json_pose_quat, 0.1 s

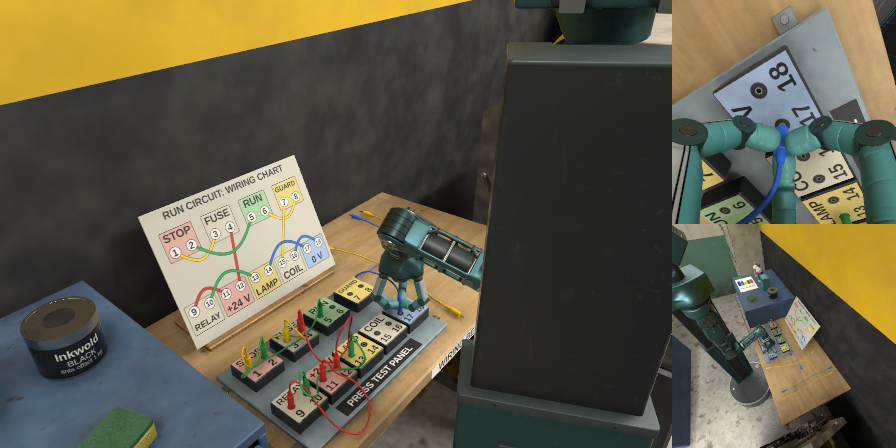R 207 253 60, 0 0 -100, -100 -8 0, 7, tips 0 -12 135, 8 5 133, -12 7 135. Base. Camera -673 115 757, 84 26 -48, 28 -96 -4
{"arm": {"position": [0.207, 0.253, 0.060], "rotation": [0.001, -0.734, 0.679, -0.003], "gripper": 0.007, "thumb": [0.000, -0.012, 0.135], "index": [0.008, 0.005, 0.133], "middle": [-0.012, 0.007, 0.135]}, "base": [0.000, 0.000, 0.000]}

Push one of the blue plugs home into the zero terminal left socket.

{"arm": {"position": [0.207, 0.253, 0.059], "gripper": 0.000, "thumb": [0.000, -0.003, 0.129], "index": [-0.003, -0.001, 0.125], "middle": [0.000, -0.001, 0.126]}}
